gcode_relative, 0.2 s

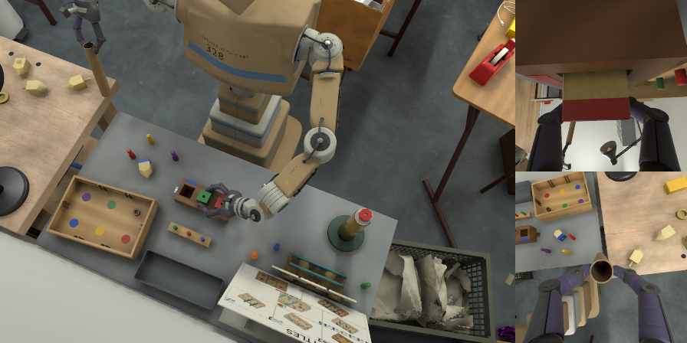R 293 -392 1118, 47 2 -88, -15 -98 -10, 28, tips 0 -22 145, 0 22 146. L 527 84 861, 0 -86 -52, 100 0 0, 40, tips 0 28 146, 0 -28 146. Base. Camera 824 375 2100, -34 -13 -93, -39 92 2

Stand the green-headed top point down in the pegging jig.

T1 G91 G1 X0.0 Y0.0 Z0.0 A0.0 B0.0 C0.0 S13.0
T2 G91 G1 X0.0 Y0.0 Z0.0 A0.0 B0.0 C0.0 S48.2
T2 M100 (thumb) 0.0 1.5 0.0
T2 M100 (index) 0.0 -1.1 0.0
